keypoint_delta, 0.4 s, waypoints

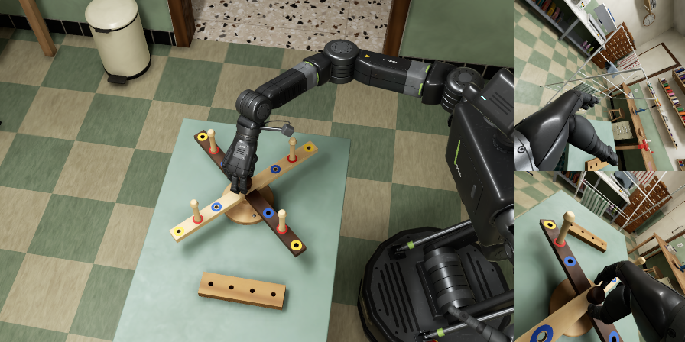R -79 1351 850, 0 100 1, -41 1 -91, 39, tips 15 20 124, 24 74 126, 6 74 126, -10 40 66, -22 40 58. L 309 1086 327, -95 6 32, 28 -34 90, 96, tips 15 12 123, 21 -106 124, 4 -106 125, -13 -107 122, -28 -104 102. Base. Camera 1464, -3 84 55, 100 4 0

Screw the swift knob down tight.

R501501500461500492535499507t500505500i500493500m501494500r500500500l501500501 L500500500499501499499500499 B500500500
